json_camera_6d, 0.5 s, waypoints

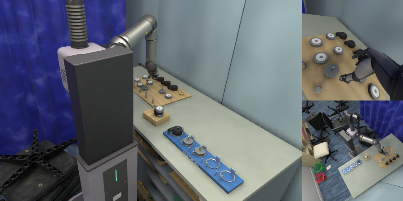R -2 -145 1566, -30 69 66, 64 -36 68, 42, tips 13 2 105, 13 76 106, 5 37 62, -8 34 55. Base. Camera 763, 4 -86 -51
{"arm": {"position": [-0.002, -0.145, 1.566], "rotation": [-0.705, -0.626, 0.332, 0.641, -0.363, 0.676], "gripper": 0.042, "thumb": [0.013, 0.002, 0.105], "index": [0.013, 0.076, 0.106], "middle": [0.005, 0.037, 0.062], "ring": [-0.008, 0.034, 0.055]}, "base": [0.000, 0.000, 0.000]}

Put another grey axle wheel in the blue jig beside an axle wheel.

{"arm": {"position": [-0.010, -0.137, 1.592], "rotation": [-0.681, -0.656, 0.324, 0.659, -0.356, 0.663], "gripper": 0.042, "thumb": [0.013, 0.002, 0.105], "index": [0.012, 0.076, 0.106], "middle": [0.005, 0.037, 0.062], "ring": [-0.008, 0.034, 0.055]}, "base": [0.000, 0.000, 0.000]}
